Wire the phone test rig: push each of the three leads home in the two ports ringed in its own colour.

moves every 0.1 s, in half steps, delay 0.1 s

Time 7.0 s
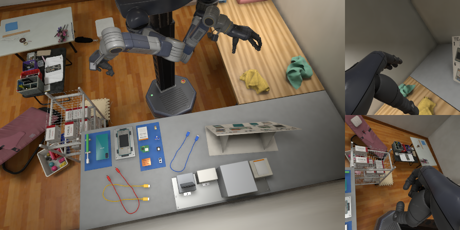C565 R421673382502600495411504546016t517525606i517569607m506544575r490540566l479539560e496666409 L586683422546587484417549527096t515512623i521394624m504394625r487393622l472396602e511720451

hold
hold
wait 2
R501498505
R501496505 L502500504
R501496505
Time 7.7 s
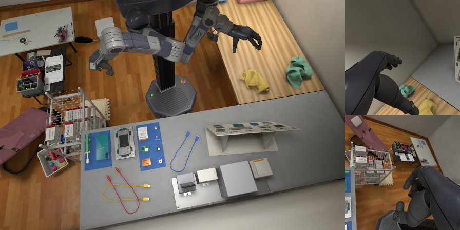C565 R421673382502600495411504546016t517525606i517569607m506544575r490540566l479539560e496666409 L586683423548587484418550527096t515512623i521394624m504394625r487393622l472396602e512722452

hold
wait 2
R500500504
R494500503498502503500
R487500502495506509500
R478502501495508513500e501506498
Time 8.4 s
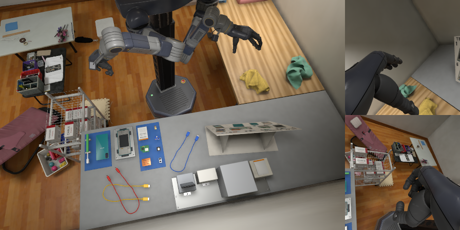C565 R420673382500600494412503547016t517525606i517569607m506544575r490540566l479539560e496667409 L587683423547587484418550527096t515512623i521394624m504394625r487393622l472396602e512722452

R469504501493510517500e504508500
R462504501491514520500e504512498
R455502502488516525500e504514498
R448500502485516530500e507518500
R445498503485516535500e506524497
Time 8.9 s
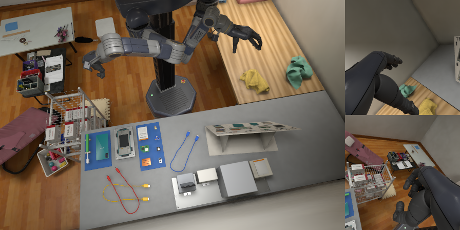C565 R409674382480597486418491557016t517525606i517569607m506544575r490540566l479539560e497669409 L587683423547587484418550527096t515512623i521394624m504394625r487393622l472396602e512722452

R441496506483518538500e506526497
R439492506478516543500e506528497
R437488505476514546500e508530498
R440484505475512548500e506532497
R444478505474508550500e509530501
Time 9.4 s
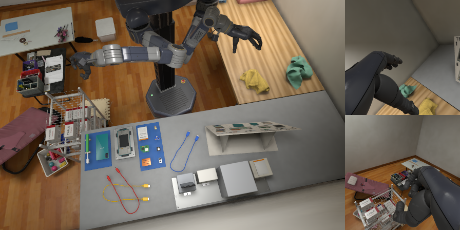C565 R390672381443578475435475571016t517525606i517569607m506544575r490540566l479539560e499676408 L587683423547587484418550527096t515512623i521394624m504394625r487393622l472396602e512722452

R450476506472504549500e507534500
R457474503471498550500e507538500
R463470500471492550500e509540501
R475472495470486548500e506538501
R483474493470478545500e508542502
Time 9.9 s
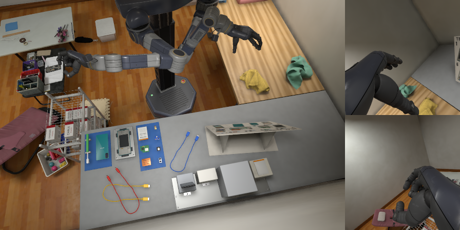C565 R377663380417536458447468578016t517525606i517569607m506544575r490540566l479539560e500684408 L587683423547587484418550527096t515512623i521394624m504394625r487393622l472396602e512722452

R493478489472472541500e505540503
R502486485475468536500e505540503 Le500500500
R512496479477462528500e502544504
R521504475480456523500e501538505
R530516471484452516500e507542508
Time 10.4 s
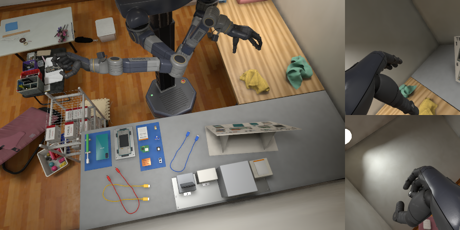C565 R377659374429496430435467569016t517525606i517569607m506544575r490540566l479539560e502694408 L587683423547587484418550527096t515512623i521394624m504394625r487393622l472396602e511721452

R536534465488450505500e506542510
R542546462492448498500e503540511
R546562460497446489500e506540513
R550578462502448480500e501540514
R550592464507450472500e503540515
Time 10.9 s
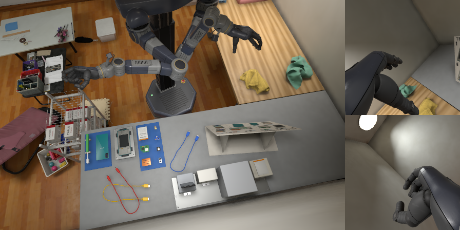C565 R390672363468490406410473533016t517525606i517569607m506544575r490540566l479539560e503705411 L587683423547587484418550527096t515512623i521394624m504394625r487393622l472396602e511721452

R552602470511454465500e502538517
R550610478516460461500e502536517
R548612488518466457500e502534517
R545610498520472456500e500532516
R541604505522478457500e498530515
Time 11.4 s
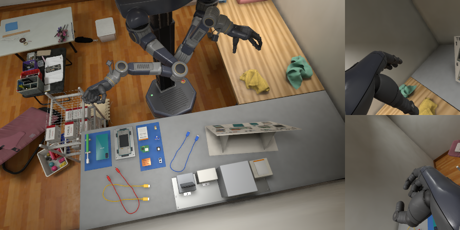C565 R404702356505506400400506495016t517525606i517569607m506544575r490540566l479539560e503716416 L587683423547587484418550527096t515512623i521394624m504394625r487393622l472396602e511722452

R534596513521486459500e500524516
R528584519519490463500e497522512
R523570520518492469500e497522510
R519556520515496474500e497518510
R513542517512498479500e499512506
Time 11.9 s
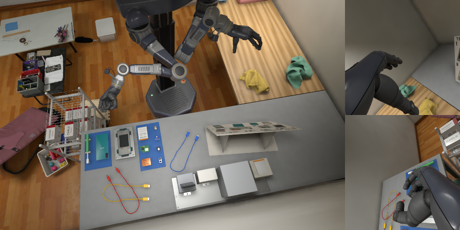C565 R413726359520519404410541489016t517525606i517569607m506544575r490540566l479539560e503724420 L587683423547587484418550527096t515512623i521394624m504394625r487393622l472396602e511722452

R511528513508498486500e498508503
R506514510506500494500e500504504
R501504505
R501498503500500500500
hold
hold
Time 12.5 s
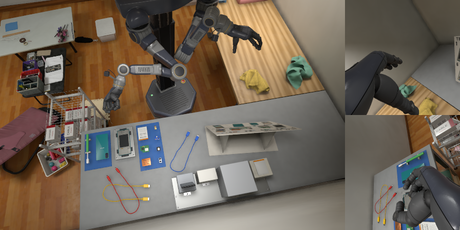C565 R415732361522522405414550491016t517525606i517569607m506544575r490540566l479539560e502726422 L587683423547587484418550527096t515512623i521394624m504394625r487393622l472396602e512722452

B501500501
B506500508
B515500521
B526501536
B535502549
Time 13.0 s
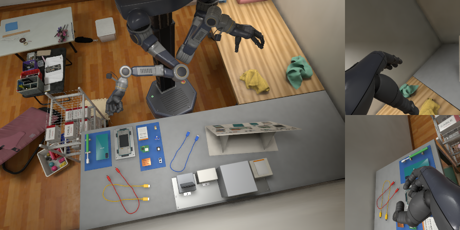C565 R422732356527522406414550487016t517525606i517569607m506544575r490540566l479539560e506726419 L591683424548586486417551523096t515512623i521394624m504394625r487393622l472396602e514722450

B543503560
B548503567
B551503571
L499498506 B550504571
B548504568
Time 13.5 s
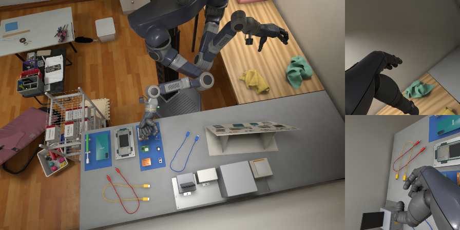C565 R476732322548522415420550467016t517525606i517569607m506544575r490540566l479539560e539726406 L623683429550587498413550503096t515512623i521394624m504394625r487393622l472396602e540722437

B544503562
B537502552
B528501540
B518501526
B508500512
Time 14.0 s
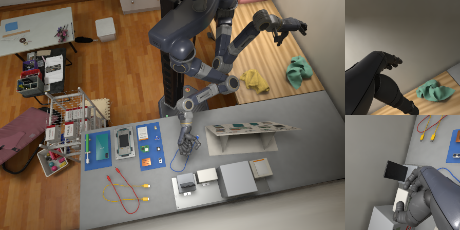C565 R524732306564523427428550452016t517525606i517569607m506544575r490540566l479539560e571726400 L647684441549587508415550485096t515512623i521394624m504394625r487393622l472396602e565721431

hold
hold
hold
hold
L506502501
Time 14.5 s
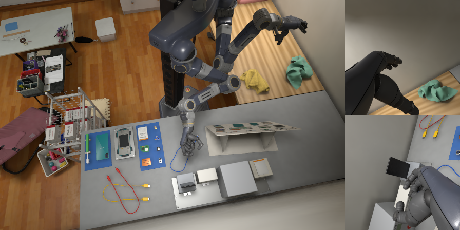C565 R525732306565522427428550451016t517525606i517569607m506544575r490540566l479539560e574726400 L647683442550586508415550484096t515512623i521394624m504394625r487393622l472396602e567721431

hold
hold
hold
hold
hold
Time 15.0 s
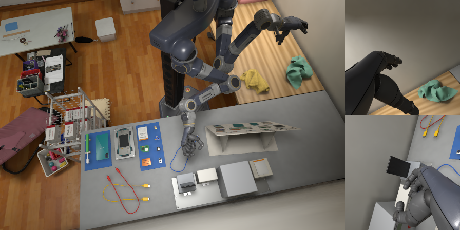C565 R526732306565522427428550451016t517525606i517569607m506544575r490540566l479539560e574726400 L647683442549587509415550484096t515512623i521394624m504394625r487393622l472396602e568721431

Re485530510
Re466562520
Re452576523
Re446574522
Re441570519
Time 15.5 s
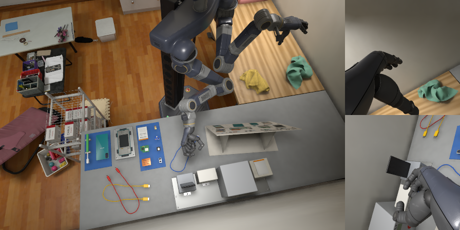C565 R526732306565522427428550451016t517525606i517569607m506544575r490540566l479539560e568737403 L647683442549587509415550485096t515512623i521394624m504394625r487393622l472396602e568721431

Re437564517
Re431558516
Re428554514
Re427548511
Re429542508
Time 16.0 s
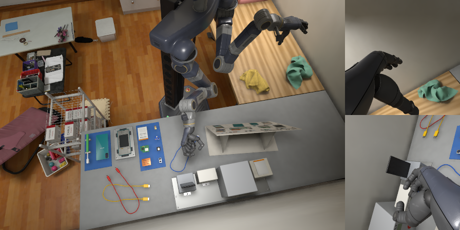C565 R526732306565522427428550452016t517525606i517569607m506544575r490540566l479539560e550754408 L647683442549587509415550484096t515512623i521394624m504394625r487393622l472396602e568721431

Re430536506
Re431528504
Re436522503
Re455514502
hold
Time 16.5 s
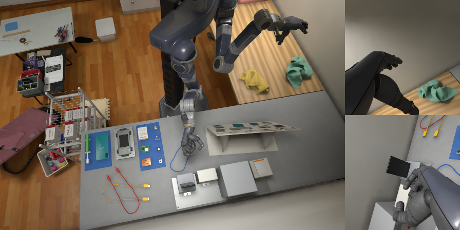C565 R526732306565522427428550452016t517525606i517569607m506544575r490540566l479539560e531763409 L647683442549587509415550485096t515512623i521394624m504394625r487393622l472396602e568721431

hold
hold
R501498505500496500500
R500500507500492500500
R499502513500486500500
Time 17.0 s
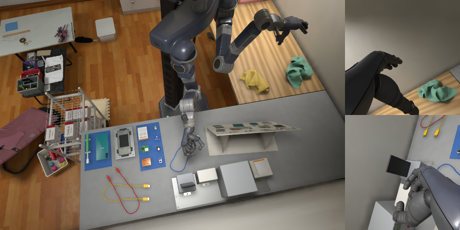C565 R526732306566522429429550450016t517525606i517569607m506544575r490540566l479539560e529763409 L647683442549587509415550485096t515512623i521394624m504394625r487393622l472396602e568721431

R501506519500478500500
R501510526500472500500
R504510533498466499500
R506512538498464499500
R507514541500464500500
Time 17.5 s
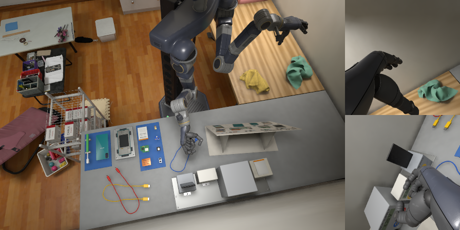C565 R527735313582522447444550434016t517525606i517569607m506544575r490540566l479539560e523765411 L647683442549587509415550485096t515512623i521394624m504394625r487393622l472396602e568721431

R509514544500464500500
R511516545500464500500
R514518547500464500500
R514520547500464500500
R517522547500464500500
